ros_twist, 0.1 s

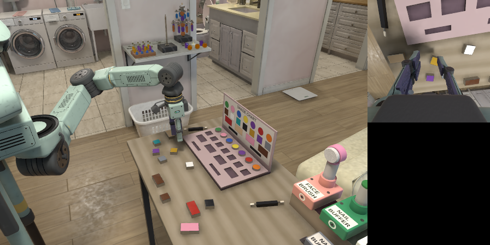R 682 -28 913, 6 -2 -100, -38 -93 0, 40. Base. Camera 202 -755 1492, 49 70 -52, 81 -59 -3

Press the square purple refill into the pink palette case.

twist: {linear: {x: -0.176, y: 0.065, z: -0.030}, angular: {x: 0.07, y: 0.04, z: -0.24}}
gripper: {position: 0.040}
cmd_vel: {linear: {x: 0.000, y: 0.000}, angular: {z: 0.00}}
